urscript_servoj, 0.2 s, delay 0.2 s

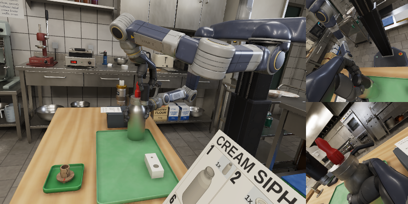R joints 88 19 -120 99 33 -7 66, 482 21 957, 28 94 -18, 96 -28 2, 62, tips 16 10 124, 21 92 126, 5 84 125, -13 88 121, -27 96 107. L joints 17 90 -76 60 120 -108 -95, 463 52 1092, 0 0 -100, 84 54 0, 26, tips 16 -26 124, 24 -66 125, 6 -67 125, -10 -43 56, -22 -42 51. Torso joints 622. Base. Camera 664 758 1266, -30 -90 -30, -95 29 9
servoj([1.5280, 0.3279, -2.0987, 1.7328, 0.5754, -0.1304, 1.1507]) # right
rq_move(89) # right
set_thumb([0.016, 0.010, 0.124]) # right
set_index([0.021, 0.092, 0.126]) # right
set_middle([0.005, 0.084, 0.125]) # right
set_ring([-0.013, 0.088, 0.121]) # right
set_little([-0.027, 0.096, 0.107]) # right
servoj([0.2927, 1.5662, -1.3294, 1.0524, 2.1018, -1.8829, -1.6505]) # left
rq_move(187) # left
set_thumb([0.016, -0.026, 0.124]) # left
set_index([0.024, -0.066, 0.125]) # left
set_middle([0.006, -0.067, 0.125]) # left
set_ring([-0.010, -0.043, 0.056]) # left
set_little([-0.022, -0.042, 0.051]) # left
set_torso([0.622])
set_base([0.000, 0.000, 0.0000])

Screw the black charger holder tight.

servoj([1.5178, 0.3326, -2.0938, 1.7291, 0.5888, -0.1315, 1.1583]) # right
rq_move(129) # right
set_thumb([0.010, 0.036, 0.121]) # right
set_index([0.020, 0.083, 0.127]) # right
set_middle([0.006, 0.083, 0.125]) # right
set_little([-0.024, 0.086, 0.110]) # right
servoj([0.3070, 1.6042, -1.3948, 1.0560, 2.1658, -1.8412, -1.6514]) # left
rq_move(164) # left
set_thumb([0.016, -0.021, 0.124]) # left
set_index([0.024, -0.071, 0.125]) # left
set_middle([0.006, -0.071, 0.125]) # left
set_torso([0.621])
set_base([0.000, 0.000, -0.0004])
